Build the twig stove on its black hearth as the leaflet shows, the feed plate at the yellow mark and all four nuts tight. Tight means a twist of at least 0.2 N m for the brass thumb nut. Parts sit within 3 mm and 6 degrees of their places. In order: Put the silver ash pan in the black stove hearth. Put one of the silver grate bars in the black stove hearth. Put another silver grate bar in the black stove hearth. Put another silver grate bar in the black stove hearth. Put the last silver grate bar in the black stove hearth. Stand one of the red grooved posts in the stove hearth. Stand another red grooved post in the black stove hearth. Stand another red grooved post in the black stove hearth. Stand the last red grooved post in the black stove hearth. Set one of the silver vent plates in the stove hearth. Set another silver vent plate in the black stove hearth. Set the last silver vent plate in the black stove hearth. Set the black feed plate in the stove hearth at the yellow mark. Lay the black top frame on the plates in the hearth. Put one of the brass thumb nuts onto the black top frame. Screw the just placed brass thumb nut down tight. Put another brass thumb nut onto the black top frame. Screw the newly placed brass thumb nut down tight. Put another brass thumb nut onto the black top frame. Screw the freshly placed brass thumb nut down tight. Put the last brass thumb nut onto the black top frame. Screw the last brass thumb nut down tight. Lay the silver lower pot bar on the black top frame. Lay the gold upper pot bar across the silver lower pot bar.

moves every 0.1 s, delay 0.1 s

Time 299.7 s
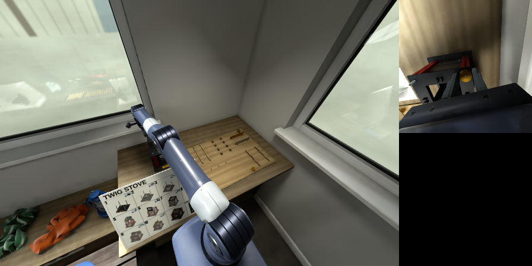C544 R415668406500600500431500572033e467598341

R501499499500445500500
R502498499500446500500
R502499499500446500500
R501499499500446500500
R501499500500445500500
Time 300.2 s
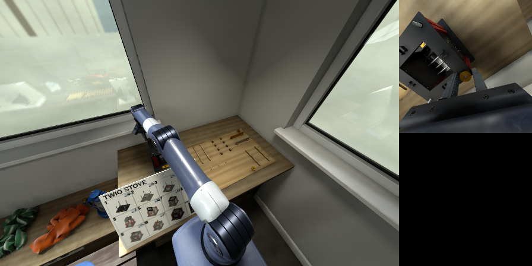C544 R415668406500600500403500476033e467597340

R502499500500446500500
R502499499500445500500
R501499499500445500500
R501499499500445500500
R501499499500446500500
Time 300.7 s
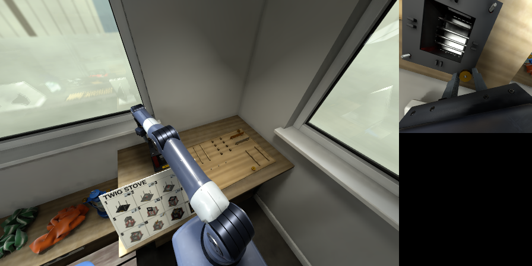C544 R415668406500600500461500408033e467597340

R501499500500445500500
R501499500500445500500
R502499499500445500500
R502499499500446500500
R501499499500446500500
